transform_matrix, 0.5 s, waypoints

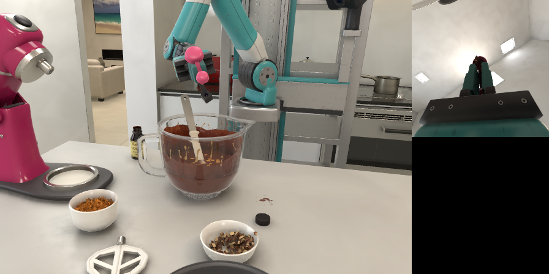R 639 -203 317, 90 43 -10, -40 88 24, 9. Camera 1377 -13 418, -92 -22 -32, -23 97 1
matrix: -0.197 -0.399 0.895 0.639 0.177 0.884 0.433 -0.203 -0.964 0.244 -0.103 0.317; gripper: 0.009

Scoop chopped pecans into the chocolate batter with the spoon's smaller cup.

matrix: -0.382 -0.218 0.898 0.639 0.647 0.631 0.428 -0.204 -0.660 0.745 -0.100 0.316; gripper: 0.000
